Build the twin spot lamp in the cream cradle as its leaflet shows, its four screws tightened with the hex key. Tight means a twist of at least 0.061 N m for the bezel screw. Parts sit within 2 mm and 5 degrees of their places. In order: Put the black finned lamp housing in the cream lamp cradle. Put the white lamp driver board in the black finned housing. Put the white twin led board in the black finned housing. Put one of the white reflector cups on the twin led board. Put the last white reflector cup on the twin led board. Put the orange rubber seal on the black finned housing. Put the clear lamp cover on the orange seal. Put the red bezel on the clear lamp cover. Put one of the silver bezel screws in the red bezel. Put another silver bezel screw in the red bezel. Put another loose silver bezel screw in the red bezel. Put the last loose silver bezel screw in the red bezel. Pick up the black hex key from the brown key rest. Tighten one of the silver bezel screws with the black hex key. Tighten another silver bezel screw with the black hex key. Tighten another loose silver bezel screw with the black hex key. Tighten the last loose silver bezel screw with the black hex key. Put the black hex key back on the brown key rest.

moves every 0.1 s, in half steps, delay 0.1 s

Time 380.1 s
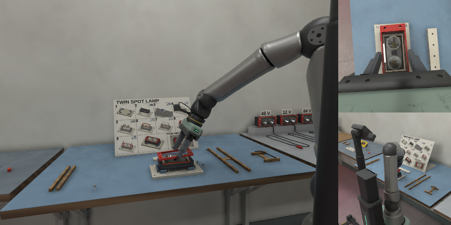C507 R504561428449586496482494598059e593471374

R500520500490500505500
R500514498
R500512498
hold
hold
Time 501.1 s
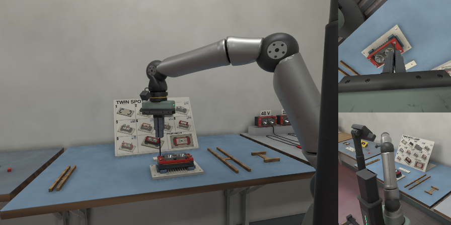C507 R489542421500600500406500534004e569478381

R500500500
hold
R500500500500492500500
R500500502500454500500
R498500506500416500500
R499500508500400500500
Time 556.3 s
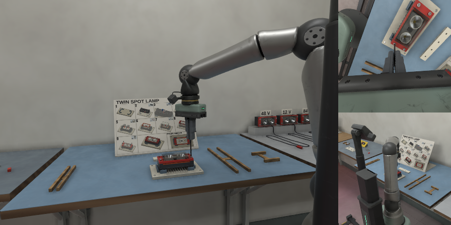C507 R517546427500600500435500576004e590472375

R500502500502610500500
R500502502500602500500
R500496502500564500500
R500490500500514500500
R500490500500458500500
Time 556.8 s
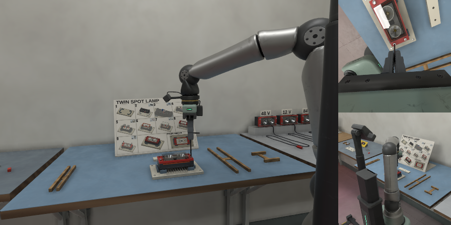C507 R517546427500600500518500598004e590472375

R500494500500414500500
R500500500500396500500
R500500500500392500500
R500500502500392500500
R500500500500394500500
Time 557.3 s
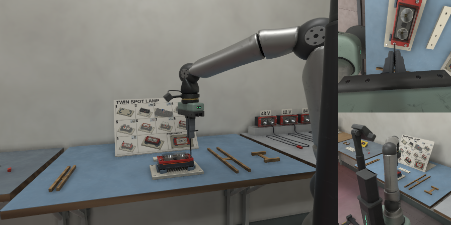C507 R517545427500600500447500585004e590472375

R500500500500392500500
R500500500500392500500
R500500500500392500500
R500500500500392500500
R500500500500392500500
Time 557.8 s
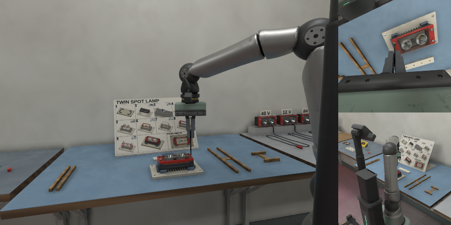C507 R517545427500600500400500499004e590472375

R500500500500394500500
R500500500500394500500
R500500500500392500500
R500500500500392500500
R500500500500392500500
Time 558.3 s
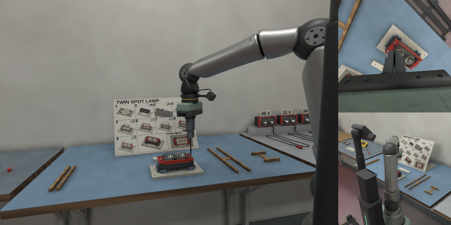C507 R517545427500600500450500414004e590472375

R500500500500392500500
R500500500502392500500
R500500500502392500500
R500500498500392500500
R500500500500392500500
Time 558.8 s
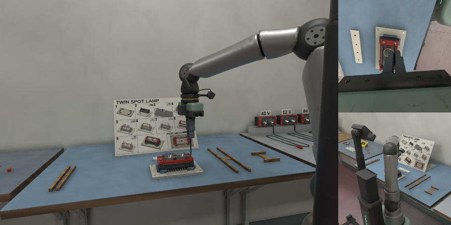C507 R517545427500600500548500412004e591472375

R500500500500392500500
R500500500500394500500
R500500500500394500500
R500500500500392500500
R500502500500398500500
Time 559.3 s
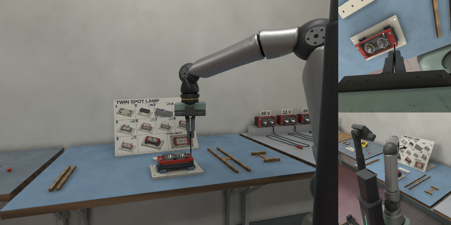C507 R517545427500600500600500496004e591472376

R500508500500438500500
R500512500500480500500
R500508500
hold
R500502500500500500500
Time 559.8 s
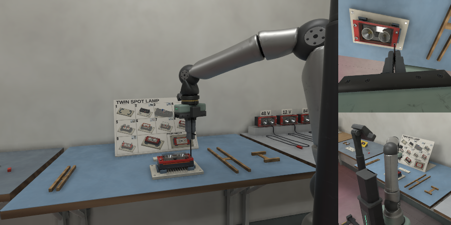C507 R517546426500600500590500543004e591472376

hold
R500502500500508500500
R500502500500544500500
R500502500500584500500
R500502500500604500500
R500502500500606500500
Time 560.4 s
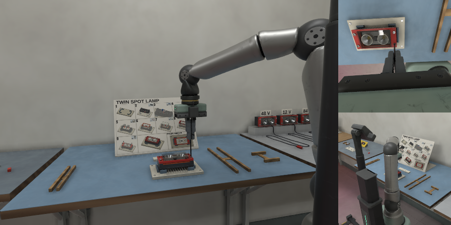C507 R517546426500600500599500513004e591472376

R500502500500606500500
R500502502500606500500
R500502502500606500500
R500502500500606500500
R500502500500608500500
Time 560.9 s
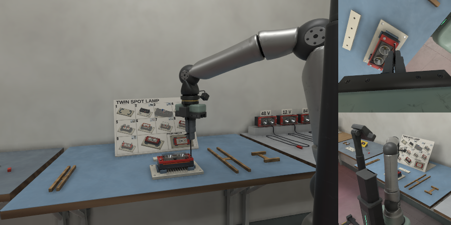C507 R517546427500600500565500424004e590472376

R500502500500608500500
R498502500500606500500
R500502500500606500500
R500502502500608500500
R500502502500606500500
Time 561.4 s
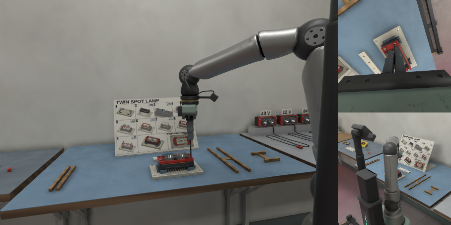C507 R517546427500600500470500404004e590472375

R500502500500606500500
R500502500500606500500
R500502500500606500500
R498502500500606500500
R500502500500606500500
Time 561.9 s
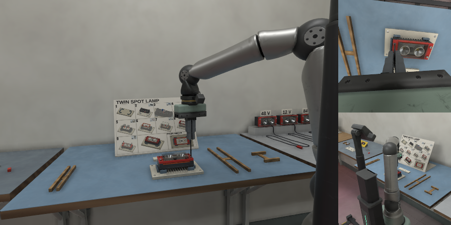C507 R517547427500600500404500473004e590472375

R500502502500606500500
R500502502500606500500
R500502500502604500500
R500502500502590500500
R500502502500572500500
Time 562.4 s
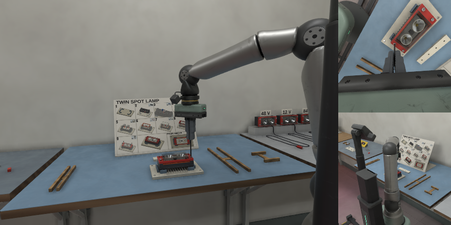C507 R517547426500600500425500566004e590472375

R500502502500556500500
R500502500502542500500
R500502500502534500500
R500502502500530500500
R500502502500518502500
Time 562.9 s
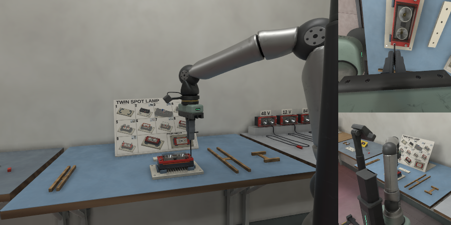C507 R517547426500600500465500594004e590472375

hold
hold
R500502500500480500500
R500500500502460500500
R500494502500468500500
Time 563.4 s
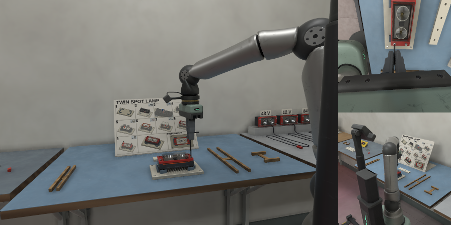C507 R517547426500600500466500594004e590472375

R500488502500488500500
R500480500
R500474498
R500482500
hold
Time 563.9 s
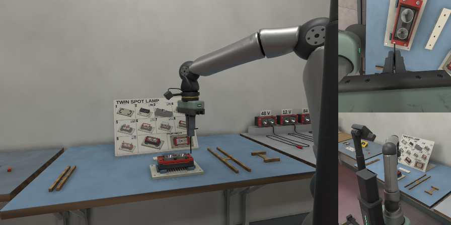C507 R517542427500600500453500589004e590472374

hold
hold
R494486504500478500500
R485472513500454500500
R472472526500436500500e472508522
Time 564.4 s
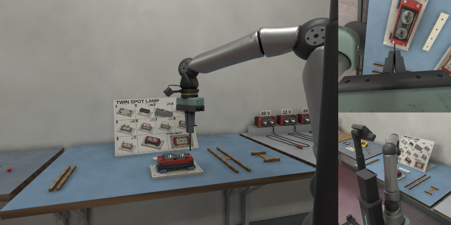C507 R517539427500600500443500582004e590472375

R459480537500422500500e459512533
R451490540500418500500
R453496544500418500500
R451498544500416500500
R452500546500416500500
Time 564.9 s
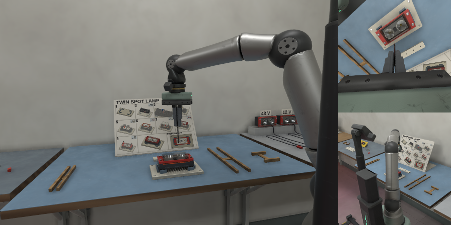C507 R505535438500600500402500522004e580475384

R451502544500418500500
R451502544500418502500
R451504544500418502500
R453510544500416500500
R457524540502416500500
